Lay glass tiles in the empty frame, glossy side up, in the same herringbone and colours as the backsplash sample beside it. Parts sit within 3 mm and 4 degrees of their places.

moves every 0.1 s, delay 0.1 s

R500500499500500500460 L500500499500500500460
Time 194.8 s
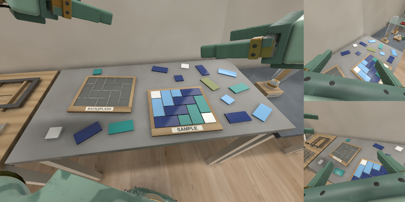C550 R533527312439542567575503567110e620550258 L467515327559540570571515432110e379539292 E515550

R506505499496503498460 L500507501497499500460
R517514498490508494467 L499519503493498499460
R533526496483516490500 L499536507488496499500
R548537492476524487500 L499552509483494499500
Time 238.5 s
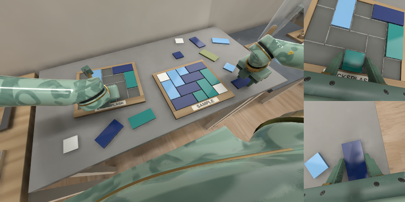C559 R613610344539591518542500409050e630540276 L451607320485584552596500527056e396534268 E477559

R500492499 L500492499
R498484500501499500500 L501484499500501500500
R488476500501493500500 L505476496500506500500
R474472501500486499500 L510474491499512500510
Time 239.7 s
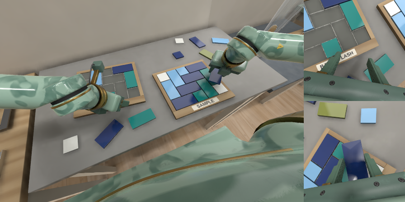C559 R564599346511590542597500476050e623535294 L470596304523588542587500451066e391525264 E477559

R435500502500467500500 L524500478497529502500
R435500501500467500500 L524501479497529502500
R435499501500466501500 L522505480498526502500
R435499500500466501500e467493533 L518509483498522501500
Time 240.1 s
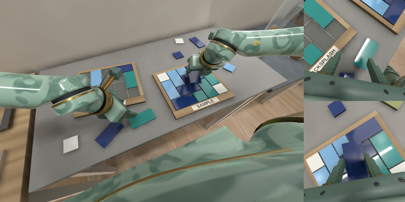C559 R537599347491590542597499524050e611534308 L480597296534590527561500420066e394524267 E477559

R435499500500466501500 L513510488499516501500
R435499500500466500500 L507508493499510500500
R436499500500466500500 L503504496
R436499500500466501500 L501501498500501500500
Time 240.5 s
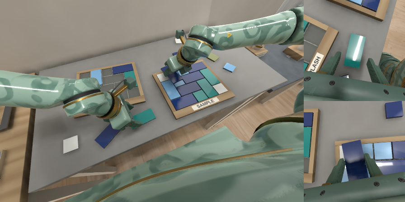C559 R510599347473591532575499566050e595532321 L484600292538591519547500412066e397525269 E477559

R436499499500467501500e453497523
R436499499500467501500e452496520
R436498500500467501500
R436499500500466501500
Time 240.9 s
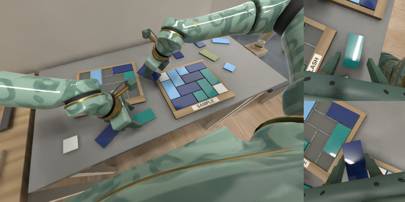C559 R484599346461591515536500593050e575531330 L484601292537591520547500412066e397525269 E477559

R437501499501466500500
R438502500501467501500
R444506500500471501500
R452509500500475501500
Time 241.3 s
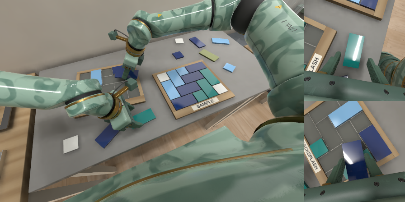C559 R462600346458591498495501600050e551535332 L484601292537591520547500412066e397525269 E477559

R467509500501482501500
R480507500501489501500
R491503501
hold
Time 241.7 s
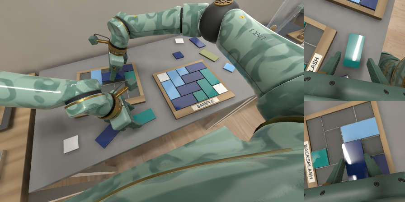C559 R449604346459591488473500596050e539538331 L484601292537591520547500412066e397525269 E477559

hold
hold
R501502500500499500500 L508507504
R502504501 L515515508
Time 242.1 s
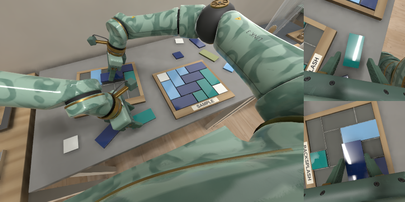C559 R449605346459590488472500596050e539539331 L486603293537591520547500412066e398526270 E477559

R502506501 L516520509e516514513
R501505501 L511519506e514511510
R500505499 L506514503e509508506
R500505499 L502509501e503507502
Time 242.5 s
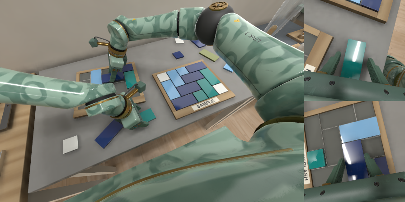C559 R450607346459590488472500596050e539540330 L490609296537591519547500412066e404531274 E477559

L501504500
hold
hold
hold
hold
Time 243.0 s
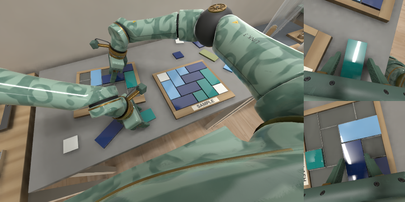C559 R450607346459590488472500596050e539541330 L490610296537591520547500412066e404532274 E477559

R500500499500500500510 L500499500500500500479
R500500499500500500507
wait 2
R500498500 L501498499
R500491500 L501492499
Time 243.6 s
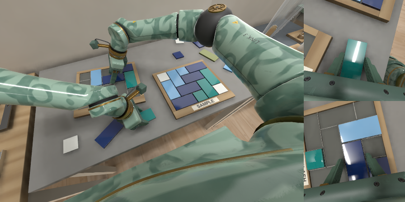C559 R450607346459590488472500596057e539541330 L490610296537591520547500412049e404532274 E477559

R502483500500502500500 L499484500500499500500
R514476501500507500500 L495476506500493500500
R528473503500514500510 L490473512500486500500
R547479506500522500500 L485479521500477500500
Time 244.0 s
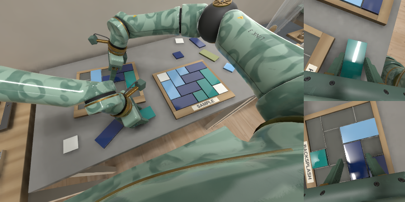C559 R453600347459591491478500598059e547535332 L489603297536591522552500415049e402527272 E477559

R560487508500529500500 L480488527500470500500
R567494509500533501500 L476496531500466500500
R569497509500534501500 L475498531501465501500
R570499509499534500500 L475499531501465501500e505498503
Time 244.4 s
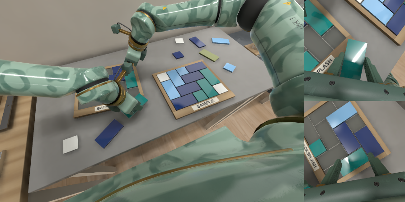C559 R477595350457590509520500598067e573530330 L479599309524591534583499444049e400526271 E477559

R570500509499534500500 L476499530500465501500e508498505
R570501509500534500500 L475500530500465500500e508499505
R570501509500534500500 L476501529501466500500
R570500509500534500500 L478504526501469501500
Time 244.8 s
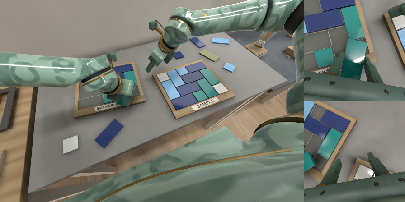C559 R510595355467590530568500574067e596530321 L468599323502591542600499497049e404526273 E477559

R571500509500535499500 L481509521500474501500
R571501509500535499500 L487510515500482500500
R571501509500534500500 L492507509501489500500
R571500509500534500500 L496503503
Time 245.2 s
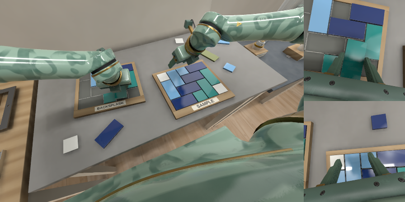C559 R535595358482589541592501539067e613533307 L462603329490591541597500524049e407529276 E477559

R572500508500535499500 L499500500500498500500
R572500508500535499500
R572501508500534499500
R572502508500534499500
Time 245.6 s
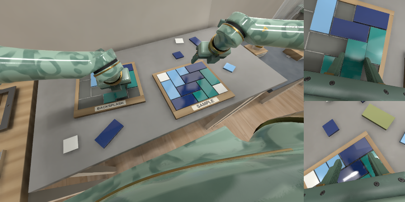C559 R568595362506589545599501485067e622535295 L461603330489591540596500528049e407530276 E477559

R571504506500534499500
R564507506500531499500
R555510505500527499500
R540511503500519499500
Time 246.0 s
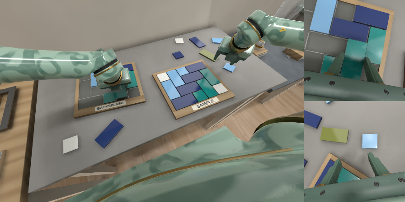C559 R591597364522589539586501449067e625536288 L461603330489591540596500527049e407530276 E477559

R525508501500512499500
R511504500
R504501500
hold
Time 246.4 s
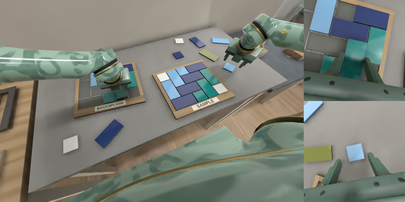C559 R600600365529589535577500436067e626536288 L461603330489591540596500527049e407530276 E477559

hold
R505507506 L501502500
R510515511 L501504500
R511520512 L501505500
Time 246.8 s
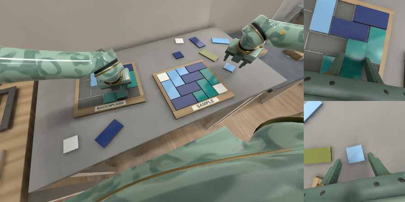C559 R602603367529589535577500436067e625536289 L462604330489591540596500527049e408530276 E477559

R508520508 L500505500
R504515504 L500506499
R501510501 L500506499
R500504500
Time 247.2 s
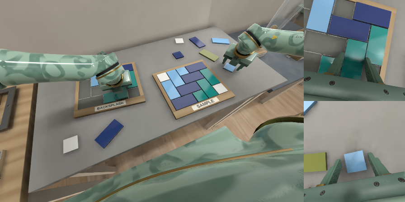C559 R604610369529589535577500437067e624537292 L462607330489591540596500527049e408532276 E477559

hold
hold
R500499499500500500479 L500500499500500500510
L500500499500500500507
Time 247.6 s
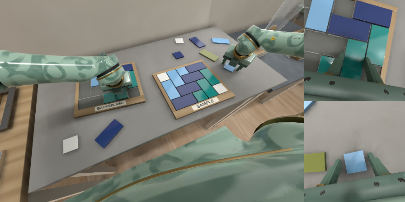C559 R604610369529589535577500437051e624537292 L462607330489591540596500527057e408532276 E477559

hold
hold
R500498500 L500498500
R500492500 L500492500
R498484499500499500500 L498484498
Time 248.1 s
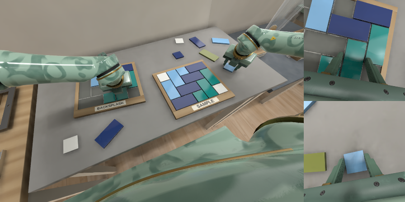C559 R604609369529589535577500437049e624536291 L462606330489591540596500527056e408531276 E477559

R487476498500497500500 L491476491
R472472498500495500500 L482472483500500500510
R452477497500493500500 L470474472
R438486496500490499500 L460479463
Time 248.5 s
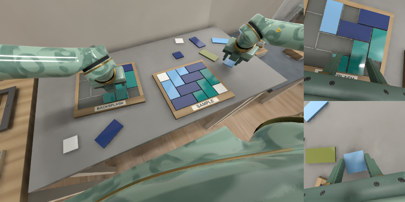C559 R590599368526589537582500443049e623536293 L453594322489591541596499527066e399524270 E477559

R432494495500489499500 L455488459
R431497495500488500500e475497534 L455497459
R431500495500488501500e473496534 L460506462
R431499496500488501500 L466510467
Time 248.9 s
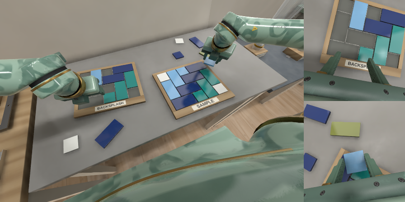C559 R565598367520589541590500456049e613535306 L438593307489591541596499527066e382522254 E477559

R431500496499488500500 L475511477
R431499496500488500500 L485508486e490501484
R432500495500488501500 L494505493
R432499495500488501500
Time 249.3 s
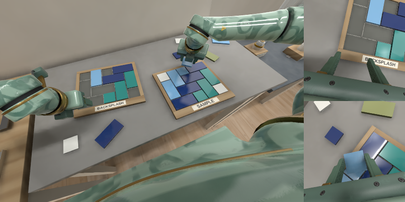C559 R536599365513589544596499472049e597534320 L431597301489591541596499527066e377523245 E477559

R432499496500488500500
R431499496500488500500
R431499495500488501500
R431499495500489501500e445500514
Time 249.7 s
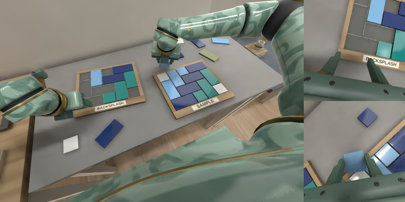C559 R508599364506589545599499488049e575535330 L431597300489591540596500527066e377523246 E477559

R431499496501489501500e443500510
R431499496501488501500
R431499495500488501500
R431499495500488500500
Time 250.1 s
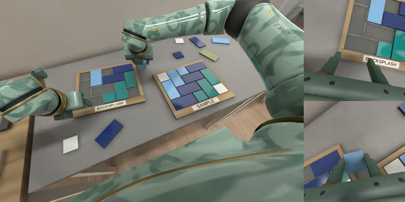C559 R479598361498589545600500505049e551536332 L431597300489591540596500527066e377523246 E477559

R431500496501488500500
R432502497501488501500
R439506497500489501500
R448509497500491501500
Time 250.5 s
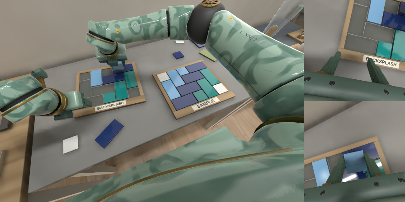C559 R449601359491590544597499522049e527539327 L431597300489591540596500527066e377523246 E477559

R464509498501494501500
R478508499501496501500
R491504501
hold
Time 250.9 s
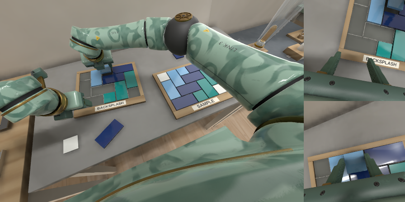C559 R440603359488589544596500527049e517542322 L431597300489591540596500527066e377523246 E477559

hold
hold
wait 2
R502501500
R503504500
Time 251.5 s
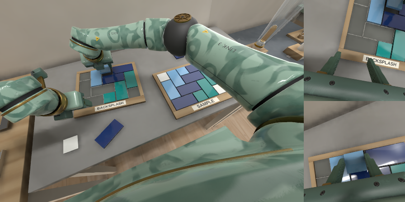C559 R440604359488589544596500527049e518542322 L431597300489591540596500527066e377523246 E477559

R503505500
R502505500
R501505499
R500505499
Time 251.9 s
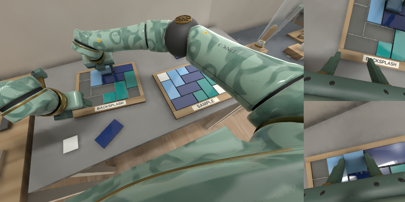C559 R441606359488589544596500527049e518544322 L431597300489591540596500527066e377523246 E477559

R500503499
R500501500
hold
hold
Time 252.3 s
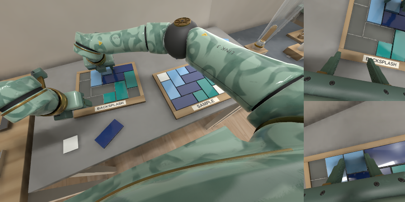C559 R441607359488589544596500527049e518544322 L431597300489591540596500527066e377523246 E477559

hold
R500499499500500500510
R500499499500500500507
R500498499 L500500499500501500500
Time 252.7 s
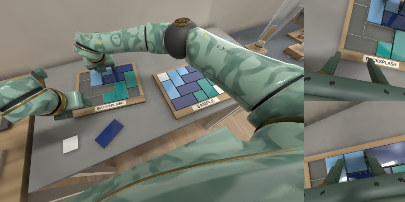C559 R441607359488589544596500527056e518544322 L431597300489591540596500527066e377523246 E477559

R500492500 L500500496500506500500
R502484500500501500500 L500501493500513500500
R514476500500502500500 L500501488500521500500
R530473500501504500540 L500502484499528500500
